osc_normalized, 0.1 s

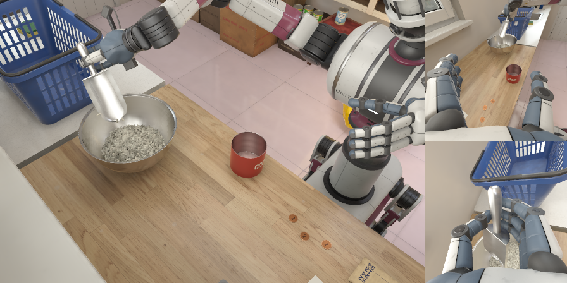R 680 -574 262, 48 -71 -52, -88 -35 -33, 9, tips 0 -14 144, 23 15 146, 0 12 147, -23 12 146. L 440 35 318, 50 -82 -29, -87 -47 -19, 126, tips 0 76 145, 23 -74 147, 0 -74 147, -23 -74 147. Camera 981 172 800, -47 -46 -75, -71 70 1

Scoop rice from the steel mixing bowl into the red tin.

[0.013, -0.004, 0.011, -0.027, -0.005, 0.033, 1.00, 0.000, 0.000, 0.000, 0.000, 0.000, 0.000, 0.000, 0.000, 0.000, 0.000, 0.000, 0.000, 0.000, 0.000, 0.000, 0.000, 0.000, 0.000, -1.00, 0.000, 0.000, 0.000, 0.000, 0.000, 0.000, 0.000, 0.000, 0.000, 0.000, 0.000, 0.000]
